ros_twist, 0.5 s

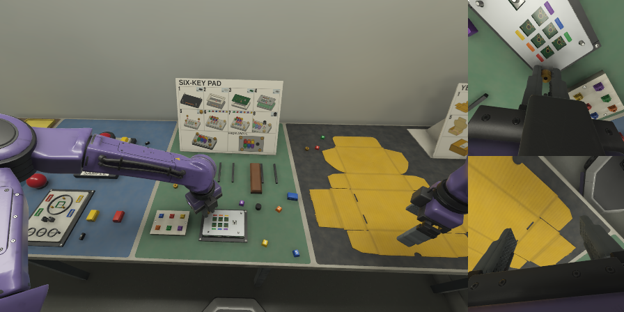R 336 -440 153, 0 0 -100, -77 64 0, 94. L 417 94 39, 0 0 -100, -65 76 0, 15. Base. Camera 128 2 636, 66 1 -75, 2 -100 0

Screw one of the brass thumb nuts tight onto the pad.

right_twist: {linear: {x: 0.000, y: 0.000, z: 0.000}, angular: {x: 0.00, y: 0.00, z: 0.00}}
right_gripper: {position: 0.094}
left_twist: {linear: {x: 0.000, y: 0.001, z: -0.001}, angular: {x: 0.01, y: 0.00, z: -2.17}}
left_gripper: {position: 0.010}
cmd_vel: {linear: {x: 0.000, y: 0.000}, angular: {z: 0.000}}
